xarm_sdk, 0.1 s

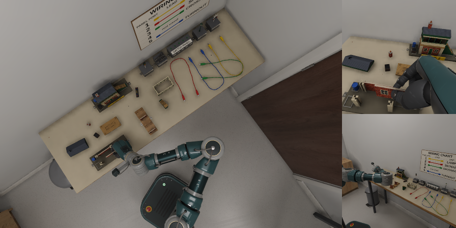R 481 -237 125, 31 44 -84, 85 -53 3, 0, tips 15 40 124, 17 54 125, 7 45 63, -10 42 56, -22 42 51. Base. Camera 276 -451 1277, 6 -9 -99, -84 -54 0
arm.set_servo_cartesian([480.6, -236.6, 124.8, 178.0, -32.6, 59.0])
arm.set_gripper_position(0)
arm.move_thumb(15.3, 39.6, 124.2)
arm.move_index(16.6, 53.7, 125.2)
arm.move_middle(6.6, 45.3, 62.6)
arm.move_ring(-10.3, 42.0, 55.8)
arm.move_little(-21.9, 41.7, 51.0)
base.move(0.0, 0.0, 0.0)

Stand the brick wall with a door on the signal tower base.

arm.set_servo_cartesian([489.7, -201.7, 126.1, 178.0, -32.6, 59.1])
arm.move_thumb(16.3, 49.4, 121.1)
arm.move_index(18.6, 45.0, 122.2)
arm.move_middle(6.6, 45.2, 62.4)
arm.move_ring(-10.5, 42.2, 55.6)
arm.move_little(-21.5, 41.7, 50.9)
base.move(0.0, -0.2, 0.0)
